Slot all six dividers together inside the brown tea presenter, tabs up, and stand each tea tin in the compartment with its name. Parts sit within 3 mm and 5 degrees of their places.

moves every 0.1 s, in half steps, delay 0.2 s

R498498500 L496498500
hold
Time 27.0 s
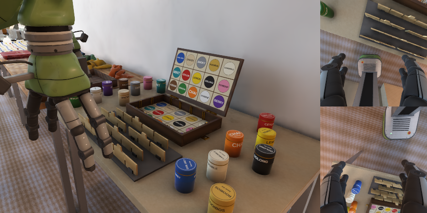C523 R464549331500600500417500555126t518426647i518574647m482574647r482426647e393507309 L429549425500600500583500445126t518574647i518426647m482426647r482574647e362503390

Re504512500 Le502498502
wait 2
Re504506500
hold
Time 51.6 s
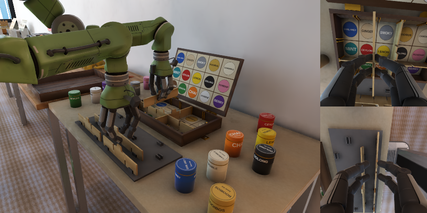C523 R475578387501600500425500434017t518483647i518517646m482517647r482483647e429510325 L505577462501600503566502425000t518507646i518493646m482493646r482507646e430512439

L498508502
L498504500
hold
hold
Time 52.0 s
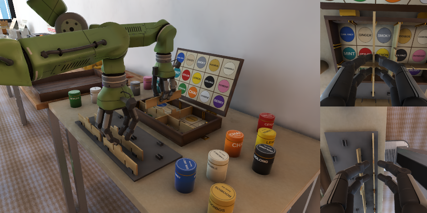C523 R474578386500600500423500437017t518483647i518517646m482517647r482483647e428511324 L507579463502600503564502423000t518507646i518493646m482493646r482507646e431511440

hold
L496508500500502500500
L496516500500504500500
L498514500
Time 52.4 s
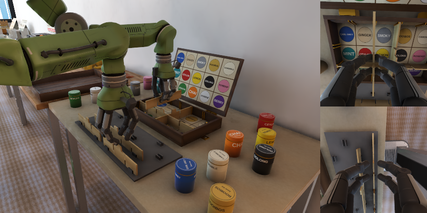C523 R474578386500600500423500437017t518483647i518517646m482517647r482483647e428511324 L507579463502600503564501423000t518507646i518493646m482493646r482507646e431511440

L498504500
hold
hold
hold
R498516500 L498502500
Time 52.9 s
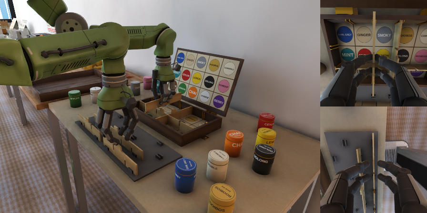C523 R474578386500600500423500437017t518483647i518517646m482517647r482483647e428511324 L506581463502600503562501422000t518507646i518493646m482493646r482507646e431511440

R496534502500502500500 L500506502
R496546502 L500508502
R498548502t500503500i500498500m500497500r500503500 L498508500
R498546500t500505500i500496500m500495500r500505500 L496506498
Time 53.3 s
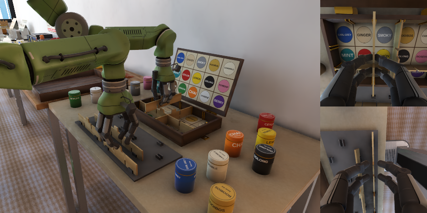C523 R474583386500600499422500437017t518483647i518517646m482517647r482483647e429512324 L507582463502600503562502422000t518507646i518493646m482493646r482507646e432511440

R498540500t500505500i500496500m500495500r500505500 L494504495
R496524500t500505500i500496500m500495500r500505500 L494502497
R498508500t500505500i500495500m500495500r500505500 L496506498m500522488r500476486
Rt500505500m500495500r500505500 L498506500500500502500
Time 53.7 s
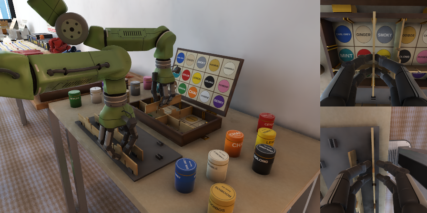C523 R474592386500600499422500437009t518488647i518513646m482513647r482487647e429514325 L506584463502600503562502422000t518507646i518493646m482493646r482507646e432511440

Rt500505500i500495500m500495500r500505500 L498504500498502504500
Rt500500499i500495500m500499500r500505500 L498502502
Rt500504498i500494498m500493497r500506498
Rt500511494i500485492m500484491r500515492
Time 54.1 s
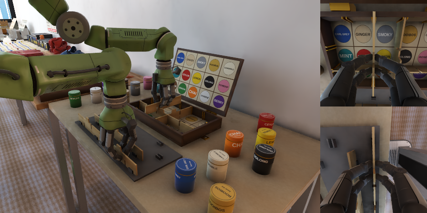C523 R474592386500600500422500437001t518492647i518510647m482509648r482492647e429514325 L506585463500600502562502421000t519506646i518492646m482493646r482507646e433510440

Rt500517491i500478487m500476486r500523486
Rt500517491i500477487m500476486r500523486 L500498500
Ri500478488
Rm500477488
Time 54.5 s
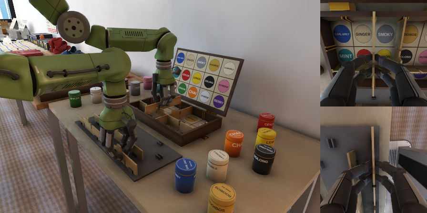C523 R474592386500600500422500437000t518493646i518508646m482508646r482493646e429514325 L506585463500600502562502421000t519507646i518493646m482493646r482507646e433510440

R498496500 L498500500
R498476500 L498508500
R498454500 L496516500
R498432500 L496522500
R502424504500504500500 L498522500500500500500
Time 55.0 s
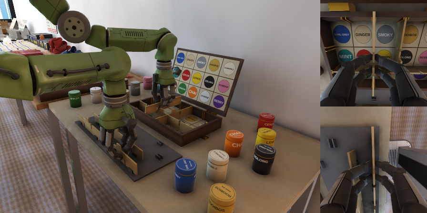C523 R474591386500600500422500437000t518493646i518508646m482508646r482493646e429514325 L507586463500600502562502421000t519507646i518493646m482493646r482507646e433510440

R515440515500516500500 L498520500
R530464529500528502500 L498516500
R539484538500534502500 L498512500
R543494540498536502500 Lt500487494i500518491m500517492r500481490
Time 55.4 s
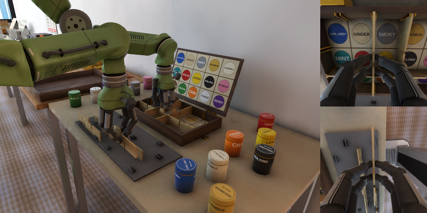C523 R475577387501600500419501441000t518493646i518508646m482508646r482493646e429512325 L506591463500600502562502421000t519507646i518492646m482493646r482507646e435508441

R543500540498538500500 Lt500496498i500506498m500506498r500493497
R541500540500538500500 L498496500t500501500i500499500m500499500r500501500
R539500538500538500500 Lt500501500i500499500m500499500r500501500
R539498538500538502500 L498494500t500502500i500499500m500499500r500502500
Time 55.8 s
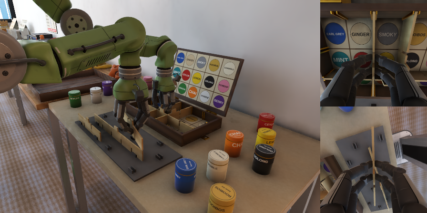C523 R483576395499600500407499463000t518493646i518508646m482508646r482493646e435515335 L506592463500600502562502421000t519507646i518492647m482493646r482507646e435508441

R541498538500538500500 L498484500t500502499i500498499m500498499
R541498540500538500500 L498468500t500506500i500495500m500495500r500505500
R541498540500538500500 L498450500t500507500i500493500m500493500r500507500
R541498538498538500500 L494442497500498500500
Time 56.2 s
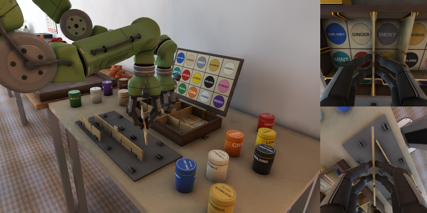C523 R492576403498600500401498489000t518493646i518508646m482508646r482493646e443518345 L506591463500600502562502421004t519510646i518490647m482491647r482510646e435509441

R539498538498538500500 L479450492500488500500m500496500
R539498540500538500500 L461464482498476502500t500501500
R539498538500538500500 L448480475498468502500
R541498538500536500500 L442492473500464500500
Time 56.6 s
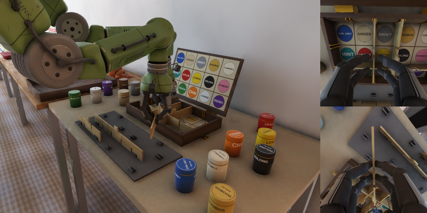C523 R501576411497600499401498517000t518493646i518508646m482508646r482493646e451519354 L505581463501600502564501423017t519516646i518483647m482484647r482516646e431511440

R541498540500536500500 L438500472500462500500
R541498540500538500500 L440500472500460500500
R543498540498538500500 L440502472498460502500
R546498542498538500500 L438502470498460502500
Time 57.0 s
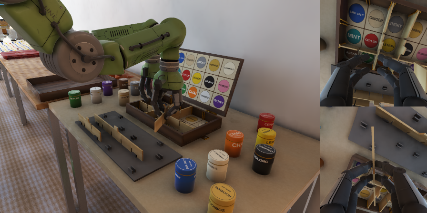C523 R509576419496600499409497542000t518493646i518508646m482508646r482493646e459518363 L494578457501600502581501441018t519517646i518483647m482483646r482517646e419518436

R552498549500538500500 L438500470500462502500
R555498553500536500500 L440500470500462500500
R552496549500530500500 L440500472500462500500
R541498540500524500500 L440500472498462502500
